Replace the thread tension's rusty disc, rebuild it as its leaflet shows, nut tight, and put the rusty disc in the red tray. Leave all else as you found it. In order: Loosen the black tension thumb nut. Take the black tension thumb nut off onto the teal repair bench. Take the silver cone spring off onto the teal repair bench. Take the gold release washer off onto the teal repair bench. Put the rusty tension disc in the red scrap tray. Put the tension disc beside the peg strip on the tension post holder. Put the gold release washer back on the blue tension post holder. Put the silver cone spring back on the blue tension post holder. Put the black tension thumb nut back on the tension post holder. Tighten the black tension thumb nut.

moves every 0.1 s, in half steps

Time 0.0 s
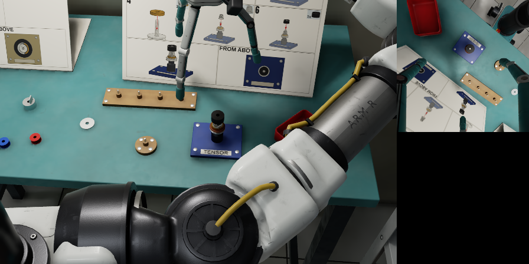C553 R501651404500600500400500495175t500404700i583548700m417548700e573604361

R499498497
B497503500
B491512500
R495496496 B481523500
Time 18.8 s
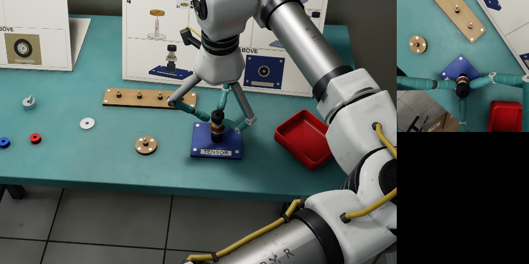C553 R507675386500600500599500513029t500479667i518510668m482510667e551616309

R499498497501646498500
R499496497501646498500e502498496
R498496499500646500500
R496496498500646500500
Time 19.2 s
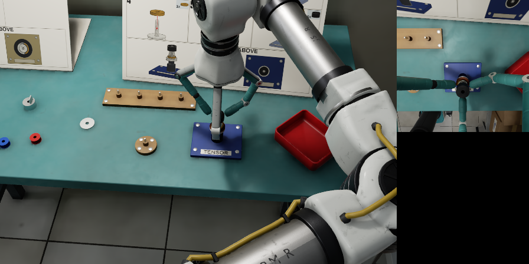C553 R507675385500600500576500435029t500479667i518510668m482510667e551616309

R496498498500646500500
R497498496500646500500
R499498497501646498500e502498496
R499498497501646498500
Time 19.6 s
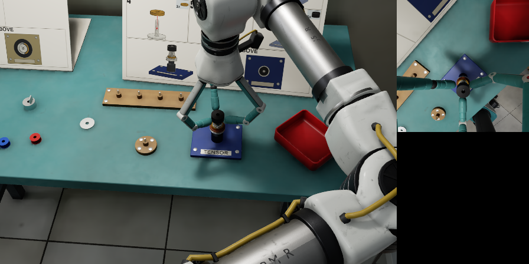C553 R507676385500600500504500400029t500479667i518510668m482510667e551616309

R498498499501646498500
R496498498500646500500
R497498496500646500500
R497496496500646500500e501496498
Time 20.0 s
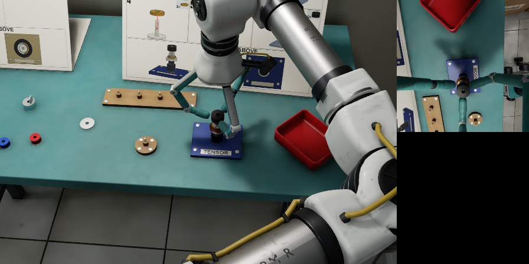C553 R507676385500600500429500430029t500479667i518510668m482510667e551616309

R499496497500646500500
R498496499500646500500
R498498499500646500500
R498498499501646498500
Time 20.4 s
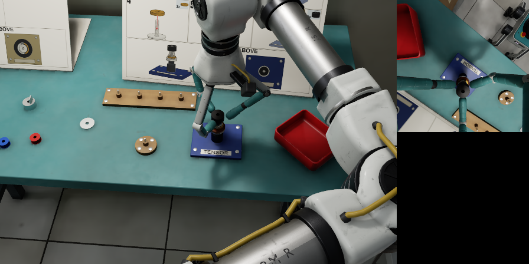C553 R507676385500600500400500505029t500479667i518510668m482510667e551615309

R497498496501622498500t500505500i495498500m504498500
R497498496500580500500
R497498496500540500500t500505500i496497500m504498500
Rt500499500i500500499m501500500
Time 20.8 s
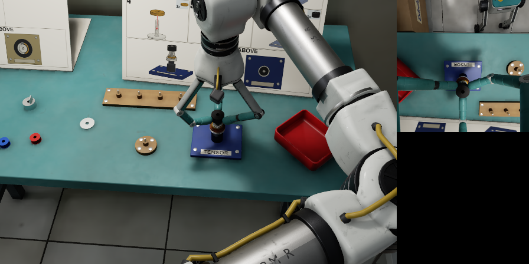C553 R507676385500600500418500557022t500483668i515509668m485509668e551616309

Rt500503498i495497497m504498498
Rt500507496i491495495m508495495
Rt500510494i488493493m511493493
hold
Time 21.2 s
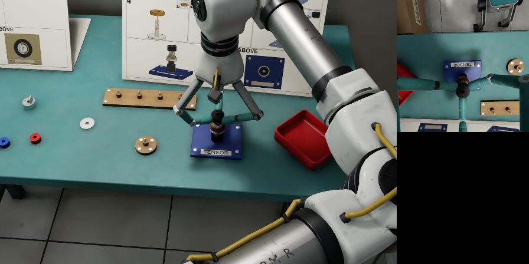C553 R507676385500600500419500558020t500484666i514508667m486508667e551616309

R498496499500492500500m510494494
R498494499500454500500t500508496i489493494e502496496
R498494499500408500500
R498494499500374500500
